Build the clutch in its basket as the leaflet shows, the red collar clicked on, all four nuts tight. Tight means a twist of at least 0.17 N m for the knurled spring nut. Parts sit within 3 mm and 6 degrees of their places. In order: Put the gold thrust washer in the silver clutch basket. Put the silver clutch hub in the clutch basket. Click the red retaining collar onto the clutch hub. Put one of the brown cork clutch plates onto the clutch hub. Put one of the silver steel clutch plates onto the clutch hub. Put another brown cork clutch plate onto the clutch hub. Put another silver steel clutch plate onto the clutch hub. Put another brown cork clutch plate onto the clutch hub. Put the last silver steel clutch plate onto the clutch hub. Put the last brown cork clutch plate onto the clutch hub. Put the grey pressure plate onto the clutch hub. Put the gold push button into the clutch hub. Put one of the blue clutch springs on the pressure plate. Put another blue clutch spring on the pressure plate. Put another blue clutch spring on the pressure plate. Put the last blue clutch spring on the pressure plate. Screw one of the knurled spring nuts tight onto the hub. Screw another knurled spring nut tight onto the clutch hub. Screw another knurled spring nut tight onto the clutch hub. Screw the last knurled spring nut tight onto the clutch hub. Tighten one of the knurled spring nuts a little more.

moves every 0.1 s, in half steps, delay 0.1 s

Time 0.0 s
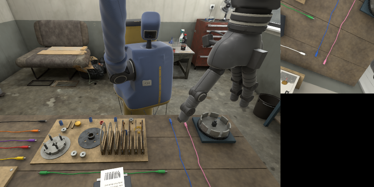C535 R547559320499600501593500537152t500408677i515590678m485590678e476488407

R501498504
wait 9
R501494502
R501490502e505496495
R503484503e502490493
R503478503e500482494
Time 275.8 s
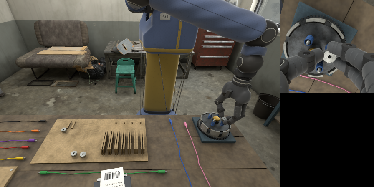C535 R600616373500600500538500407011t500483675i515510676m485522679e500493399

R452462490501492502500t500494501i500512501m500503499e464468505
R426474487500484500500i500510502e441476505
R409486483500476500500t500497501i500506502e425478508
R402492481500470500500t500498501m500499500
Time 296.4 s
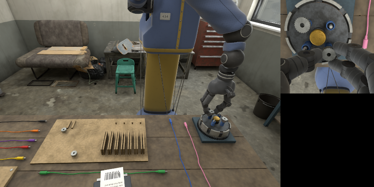C535 R589617384500600500401500512012t500482676i515519678m485513677e504465406

R499498498500598500500
R499498498500600500500e478542487
R499498498500600500500
R498498499500600500500
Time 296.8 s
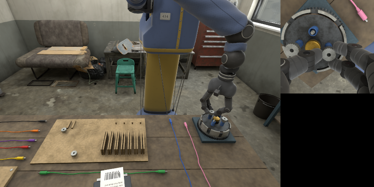C535 R589617383500600500436500577012t500482676i515519678m485513677e498474403

R498498499500598500500e479542491
R496498501500598500500
R496498501500598500500
R496498501500598500500e486538493
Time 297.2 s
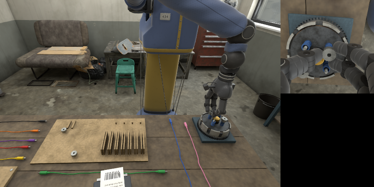C535 R589617382500600500507500600012t500482676i515519678m485513677e493483401

R495498503501598502500
R497498505501598502500
R497498505500596500500e486538495
R497498505500596500500
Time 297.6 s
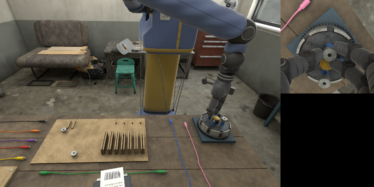C535 R589617382500600500574500568012t500482676i515519678m485514677e489491400

R500498506500594500500
R500498506500594500500e493532498
R500498506500594500500
R502498506500594500500t500506498i500490497m500497499
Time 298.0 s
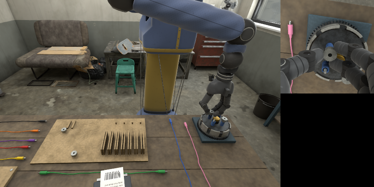C535 R588617383500600500600500500012t500483676i515520678m485514677e486499399

R502500506501592502500e495530497
R502498506501594502500
R503498505500588500500i500491497e502510499
R503498505500576500500e511468501
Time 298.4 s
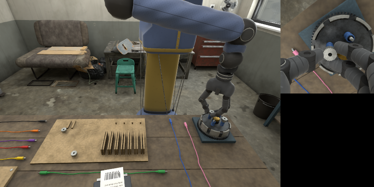C535 R588617383500600500575500434011t500483676i515520678m485514677e484505399

R503498505500554500500e515448502
R503498503500526500500
Rt500505499m500499500
R502498501500500500500t500503499i500492498m500500501
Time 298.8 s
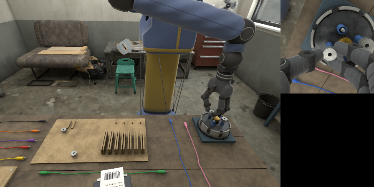C535 R588617384500600500542500409011t500483676i515520678m485513677e486498399

hold
R503498503500498500500t500502499i500496499m500500499e506494500
R503498503500492500500t500501500i500499500m500500499e504486501
R502498501500482500500t500499500i500501500m500501500e513470503
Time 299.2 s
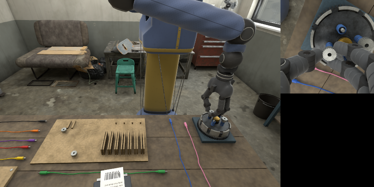C535 R588617384500600500543500410012t500482676i515520678m485513677e487497399

R502498501500468500500t500498500i500503500m500503500e516460504
R502498501500450500500t500496500i500504500m500505501
R502498499498426501500t500494500i500505500m500509501
R502498499498412501500i500503500m500510501e514468505
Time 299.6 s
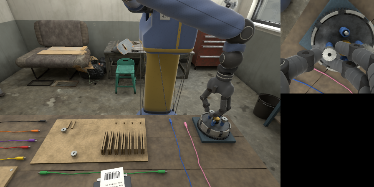C535 R588617384500600500563500423017t500480677i515523679m485515677e489490400

R502496499500412500500i500500499
R502496499500414500500m500503500
R501498498501412502500t500499500i500499500e509488502
R502498499501408502500
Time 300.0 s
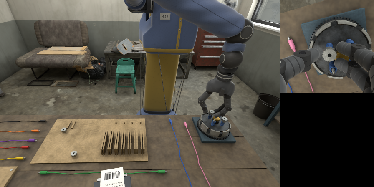C535 R588617383500600500598500479027t500475677i515524678m485524678e491483401

R504498499500404500500e516470506
R506496500500400500500
R504496501498400501500e527462509
R504496501498402501500
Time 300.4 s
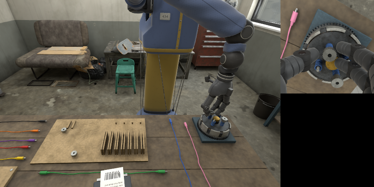C535 R588617383500600501586500551027t500474677i515524678m485524678e496477402

R505498503500400500500
R504498501500400500500e530462513
R504498501500400500500
R505496505498400501500
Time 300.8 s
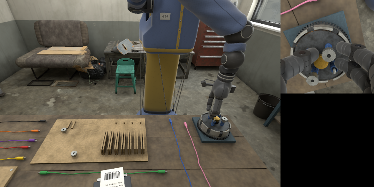C535 R589617382500600500527500596027t500474677i515524678m485524678e502467405

R503498505498400501500e535466515
R503498505500400500500
R503496503500400500500
R503496503500400500500e540466518
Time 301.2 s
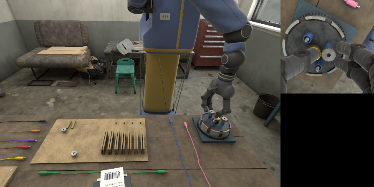C535 R589617383500600500452500588027t500474677i515524678m485524678e509459409

R502498506498402501500
R502498506498398501500
R502498506500396500500e548468524
R501498504500394500500
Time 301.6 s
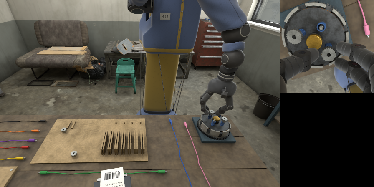C535 R589617384500600500404500529027t500474677i515524678m485524678e518450414

R499498504498394501500
R499498504500394500500
R499496504500396500500
R499498502498402501500e531488515
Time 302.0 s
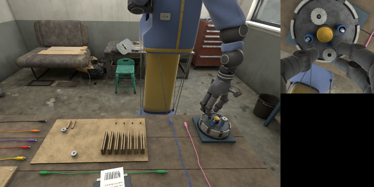C535 R589617384500600500413500450027t500474677i515524678m485524678e528443420

R499498502498408501500e511500503
R496498501501416502500e484512488
R496498501501430502500e462524475
R498498501500456500500e465522478
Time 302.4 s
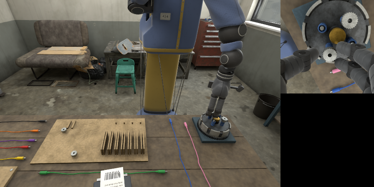C535 R588617384500600500468500405027t500474677i515524678m485524678e531441422

hold
hold
hold
hold
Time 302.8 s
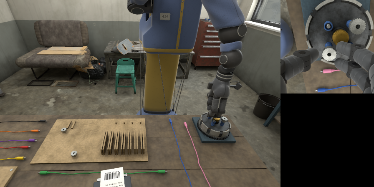C535 R588617384500600500487500401027t500474677i515524678m485524678e527443419

hold
R501498502500504500500t500505500i500494500m500496500e489514490
R502498501500508500500e479518485
R501498502500508500500t500505500i500494500m500496500e486516487
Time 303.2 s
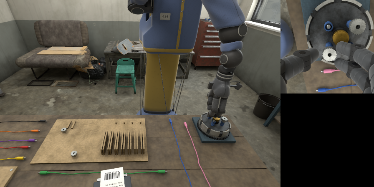C535 R588617384500600500485500401026t500475677i515523678m485524678e526444419

R501498502500508500500t500505500i500499499m500496500
R503498503500516500500t500505500m500496500
R503498503500528500500t500505500m500496500
R502498501500550500500t500499500m500496500
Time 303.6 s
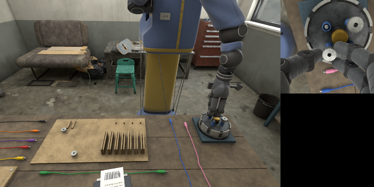C535 R588617384500600501477501403016t500482677i515521678m485518678e523445417

R502498501500570500500m500496500
R504498501500586500500i500499500m500496500
R504498501500598500500i500501500m500495500e467540476
R504500501500602500500t500502499i500501500m500499500
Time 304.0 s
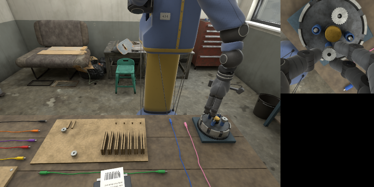C535 R588617384500600500432500426015t500480677i515521678m485514678e516451413

R504498501500604500500t500505499i500498500m500498499
R504498499500604500500t500508497i500495499m500496498e470546479
R503498497500602500500t500509497i500494498m500496498
R503498497500600500500m500496498
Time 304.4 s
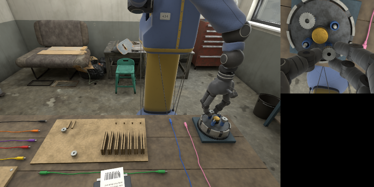C535 R589617384500600500400500497012t500481677i515520678m485513678e508459408

R501498498500600500500t500508497m500495498e473546482
R499498498500598500500
R499498498500598500500i500496499
R498498499500600500500t500508497e480544487
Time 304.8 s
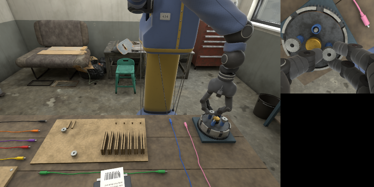C535 R590617383500600500426500567011t500482677i515519677m485513677e501469405

R498498499501600502500
R498498499501598502500
R496498501500600500500e481542491
R496498501500600500500
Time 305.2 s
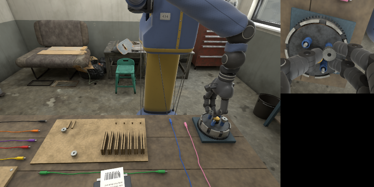C535 R589618382500600500493500600011t500482676i515519677m485513677e496478402

R495498503500598500500
R497498503500598500500e481542493
R497498505500598500500
R497498505500598500500e488538495
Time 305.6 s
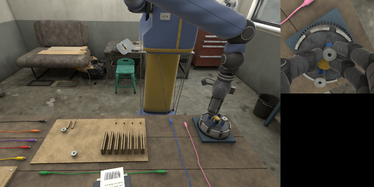C535 R589617382500600500564500577011t500483676i515519678m485513678e491487400

R498500507500596500500
R500498506501594502500
R500498506500594500500e495532497
R502500508500594500500
